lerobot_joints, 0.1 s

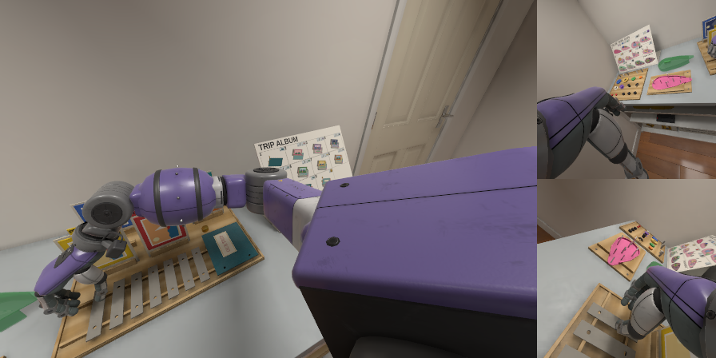R joints 95 47 -67 98 80 -58 -12, 557 -111 63, 2 2 -100, 55 83 3, 26, tips 15 27 124, 21 67 125, 4 68 125, -12 68 122. L joints 98 119 -23 125 116 -84 20, 290 380 362, 0 0 -100, -100 0 0, 96, tips 15 12 123, 21 -106 124, 4 -106 125, -13 -107 122. Torso joints 381. Base. Head -65 30. Camera 139 -82 465, 36 -79 -50, -91 -42 0
{"right_j1.pos": 94.7, "right_j2.pos": 46.5, "right_j3.pos": -67.0, "right_j4.pos": 97.7, "right_j5.pos": 80.5, "right_j6.pos": -58.2, "right_j7.pos": -11.5, "right_grip.pos": 27, "right_thumb_x.pos": 15.3, "right_thumb_y.pos": 26.9, "right_thumb_z.pos": 123.9, "right_index_x.pos": 21.3, "right_index_y.pos": 67.2, "right_index_z.pos": 125.2, "right_middle_x.pos": 4.1, "right_middle_y.pos": 67.6, "right_middle_z.pos": 125.2, "right_ring_x.pos": -12.1, "right_ring_y.pos": 68.4, "right_ring_z.pos": 122.0, "left_j1.pos": 97.8, "left_j2.pos": 119.2, "left_j3.pos": -23.0, "left_j4.pos": 125.3, "left_j5.pos": 116.4, "left_j6.pos": -84.3, "left_j7.pos": 20.4, "left_grip.pos": 100, "left_thumb_x.pos": 15.0, "left_thumb_y.pos": 12.0, "left_thumb_z.pos": 123.1, "left_index_x.pos": 21.1, "left_index_y.pos": -105.6, "left_index_z.pos": 124.2, "left_middle_x.pos": 4.0, "left_middle_y.pos": -106.2, "left_middle_z.pos": 125.3, "left_ring_x.pos": -12.6, "left_ring_y.pos": -106.9, "left_ring_z.pos": 121.5, "t1.pos": 380.5, "forward.pos": 0.0, "left.pos": 0.0, "turn_left.pos": 0.0, "pan.pos": -65.2, "tilt.pos": 30.1}

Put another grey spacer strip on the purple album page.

{"right_j1.pos": 93.6, "right_j2.pos": 46.3, "right_j3.pos": -67.2, "right_j4.pos": 97.2, "right_j5.pos": 79.9, "right_j6.pos": -57.1, "right_j7.pos": -12.0, "right_grip.pos": 26, "right_thumb_x.pos": 15.3, "right_thumb_y.pos": 26.7, "right_thumb_z.pos": 123.9, "right_index_x.pos": 21.3, "right_index_y.pos": 67.3, "right_index_z.pos": 125.1, "right_middle_x.pos": 4.1, "right_middle_y.pos": 67.2, "right_middle_z.pos": 125.2, "right_ring_x.pos": -12.1, "right_ring_y.pos": 69.2, "right_ring_z.pos": 122.0, "left_j1.pos": 97.7, "left_j2.pos": 119.2, "left_j3.pos": -23.0, "left_j4.pos": 125.3, "left_j5.pos": 116.3, "left_j6.pos": -84.3, "left_j7.pos": 20.4, "left_grip.pos": 100, "left_thumb_x.pos": 15.0, "left_thumb_y.pos": 12.0, "left_thumb_z.pos": 123.1, "left_index_x.pos": 21.1, "left_index_y.pos": -105.6, "left_index_z.pos": 124.2, "left_middle_x.pos": 4.0, "left_middle_y.pos": -106.2, "left_middle_z.pos": 125.3, "left_ring_x.pos": -12.6, "left_ring_y.pos": -106.9, "left_ring_z.pos": 121.5, "t1.pos": 380.5, "forward.pos": -0.1, "left.pos": -0.1, "turn_left.pos": 0.0, "pan.pos": -65.2, "tilt.pos": 30.1}
